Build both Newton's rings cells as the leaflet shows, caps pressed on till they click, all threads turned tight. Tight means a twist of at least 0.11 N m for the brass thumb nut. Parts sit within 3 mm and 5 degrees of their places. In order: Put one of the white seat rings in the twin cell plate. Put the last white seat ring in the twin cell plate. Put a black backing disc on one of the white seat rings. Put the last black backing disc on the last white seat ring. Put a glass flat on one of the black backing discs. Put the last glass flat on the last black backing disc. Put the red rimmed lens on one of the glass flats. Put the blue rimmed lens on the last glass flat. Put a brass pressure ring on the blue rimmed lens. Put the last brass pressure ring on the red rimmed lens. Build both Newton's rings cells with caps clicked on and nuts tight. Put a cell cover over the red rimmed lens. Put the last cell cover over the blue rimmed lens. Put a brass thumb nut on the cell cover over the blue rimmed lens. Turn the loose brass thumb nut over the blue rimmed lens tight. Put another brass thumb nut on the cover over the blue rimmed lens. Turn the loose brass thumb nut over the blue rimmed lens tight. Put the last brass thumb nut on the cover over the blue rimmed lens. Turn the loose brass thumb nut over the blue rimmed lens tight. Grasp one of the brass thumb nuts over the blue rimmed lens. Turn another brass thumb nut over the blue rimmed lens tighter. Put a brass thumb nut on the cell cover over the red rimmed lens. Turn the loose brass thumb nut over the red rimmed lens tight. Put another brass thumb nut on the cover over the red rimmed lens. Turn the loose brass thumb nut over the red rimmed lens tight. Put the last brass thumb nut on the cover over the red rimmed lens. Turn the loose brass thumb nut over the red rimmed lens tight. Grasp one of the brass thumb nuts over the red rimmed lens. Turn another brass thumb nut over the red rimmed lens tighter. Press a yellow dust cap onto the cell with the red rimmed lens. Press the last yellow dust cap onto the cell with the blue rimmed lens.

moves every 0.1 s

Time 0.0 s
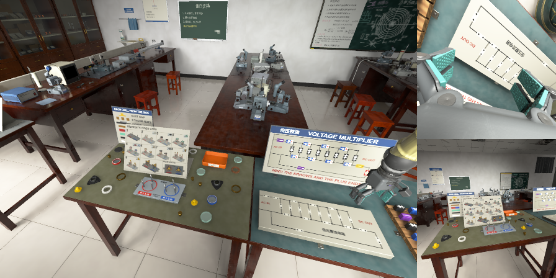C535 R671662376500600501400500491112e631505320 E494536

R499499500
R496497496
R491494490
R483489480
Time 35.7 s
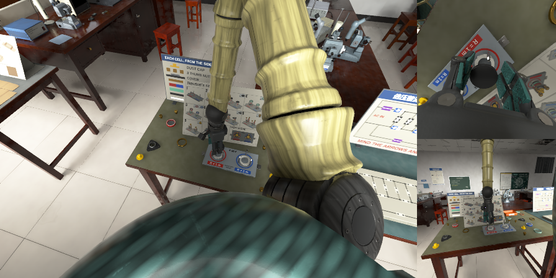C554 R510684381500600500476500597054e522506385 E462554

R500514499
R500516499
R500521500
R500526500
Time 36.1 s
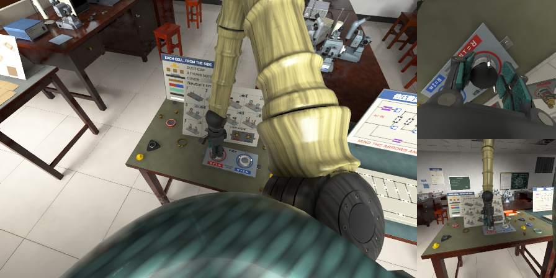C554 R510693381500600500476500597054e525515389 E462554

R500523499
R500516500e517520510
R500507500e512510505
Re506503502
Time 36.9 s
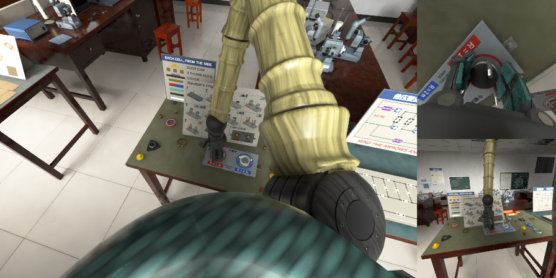C554 R510698380500600500476500597054e531523394 E462554

R499500499500500500512
hold
hold
R500500500
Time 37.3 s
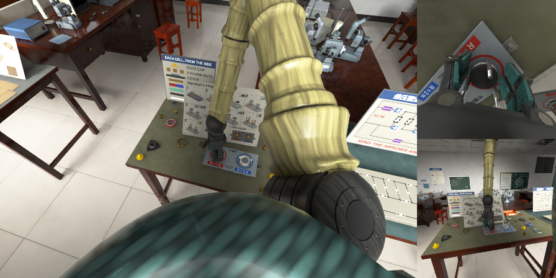C554 R510699380500600500476500597066e531523393 E462554

R500498500
R500491499
R500482499
R500468500
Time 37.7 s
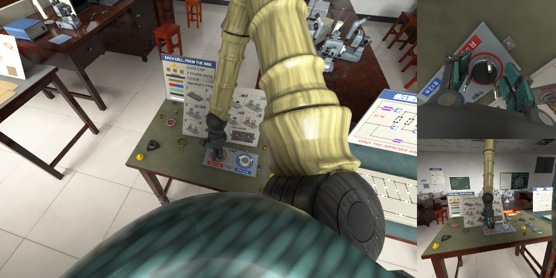C554 R510693380500600500476500597066e530519392 E462554

R501456502
R505450504500499500500
R509449507500498500500
R512449510500497500500
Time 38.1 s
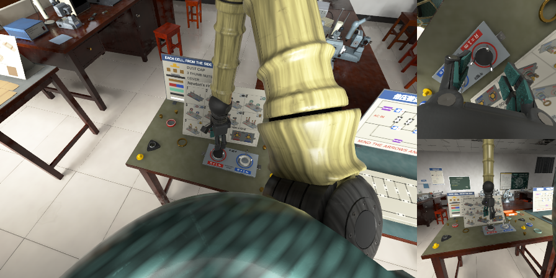C554 R513671383499600501473499596066e521496378 E462554

R514450512500497499500
R514450514500496499500
R514451516499496499500
R515454521499496499500
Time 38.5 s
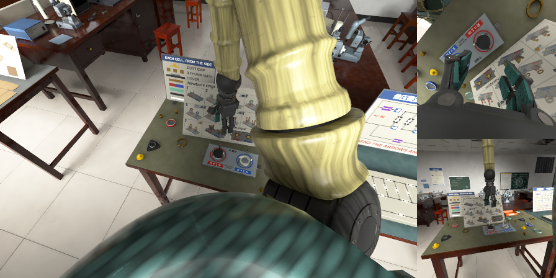C554 R519649390499600500468500595066e505479358 E462554

R516458529500496499500
R516465537500496499500
R516472543500496499500
R514480547500496500500
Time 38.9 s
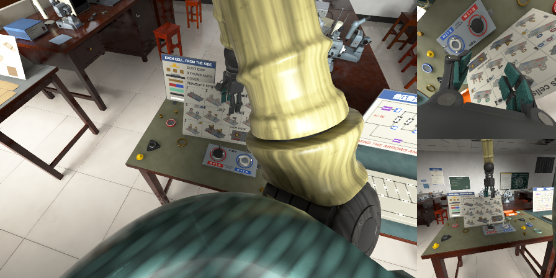C554 R526635406500600500462500593066e497474350 E462554

R513487550500496500500
R513492552500496499500
R512495553500497499500
R511496552500497500500
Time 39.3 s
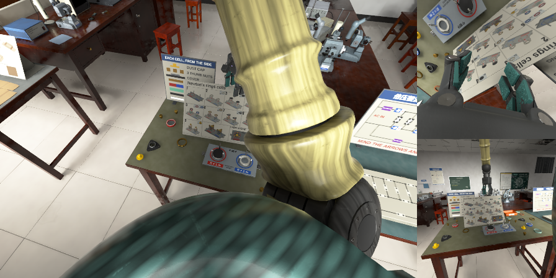C554 R532632429500600499457501590066e498481357 E462554

R511496551501496500500
R511497552501496500500
R511499552501497500500
R508506551501496500500
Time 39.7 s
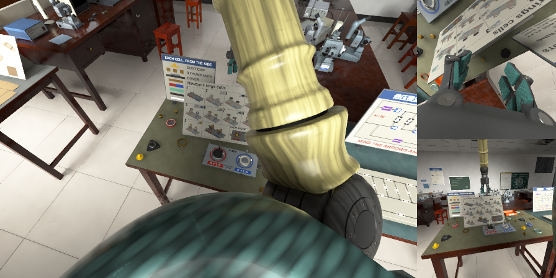C554 R537631452500600499452501588066e502491368 E462554

R506515549501495500500
R502527542501496500500
R498538534501496500500
R493545524502495500500e503540524
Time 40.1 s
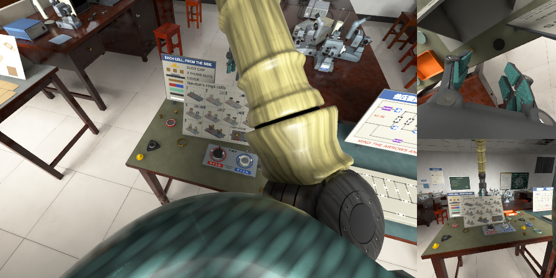C554 R537642468500600499447501585066e506507381 E462554

R490549516502496500500e500539520
R489551510501497500500e500539518
R488551507501496501500e500538516
R489552507501496501500
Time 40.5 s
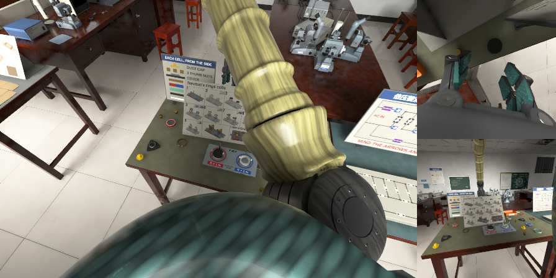C554 R533667474500600499441501581066e506525389 E462554

R489552507501497500500
R489550506501497500500
R490546504501497501500
R494535502
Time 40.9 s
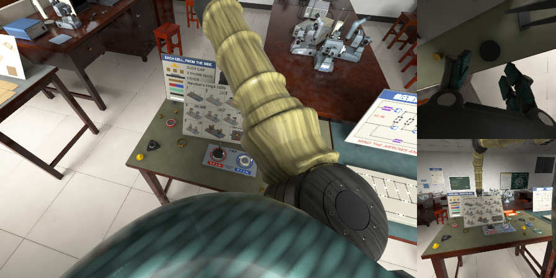C554 R529688477500600499438501578066e507543395 E462554

R497524500
R498511499
hold
R499498499501500500500
